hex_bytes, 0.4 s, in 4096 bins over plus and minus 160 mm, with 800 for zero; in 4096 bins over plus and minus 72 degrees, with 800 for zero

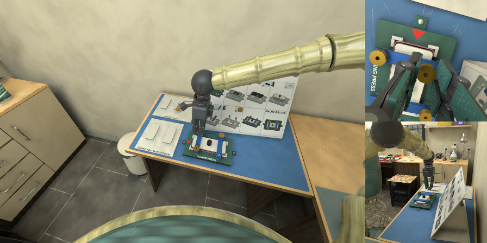R 73 518 467, 0 100 1, 30 -1 95, 22. Base. Head 0 46. Camera 621, 0 72 70, 100 0 0

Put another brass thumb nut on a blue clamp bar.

6A06F17FC7FE806337E28800800800800800
